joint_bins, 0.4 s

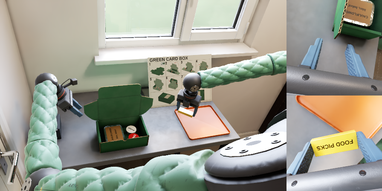R joints 63 50 -95 106 55 -75 122, 686 -277 125, 9 -15 -99, -85 -52 0, 79. L joints 42 25 -34 65 75 -92 -88, 887 227 159, -17 -55 -82, -96 27 2, 44. Torso joints 926. Base. Camera 60 447 926, 64 -45 -62, -51 -85 9

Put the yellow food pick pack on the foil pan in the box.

132 100 121 128 121 124 101 177 128 128 128 128 128 128 128 101 129 128 128 128
